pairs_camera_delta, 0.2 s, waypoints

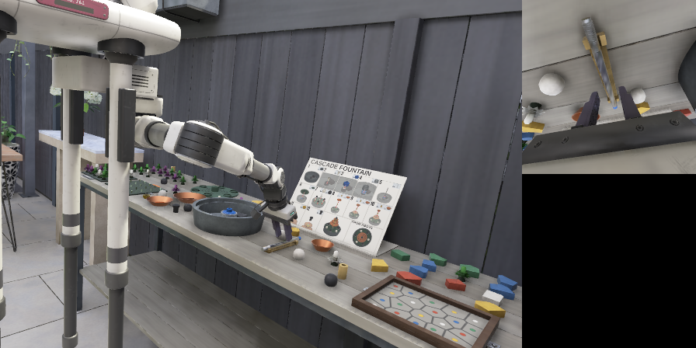R 75 203 1221, 19 86 47, -72 -20 66, 35. Base. Camera 446, 11 -98 -17

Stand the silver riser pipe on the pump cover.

position x=-2 y=+15 z=+2 rotation rx=+0.0 ry=+0.0 rz=-0.1 | base forward=+0 left=+0 turn_left=+0.0
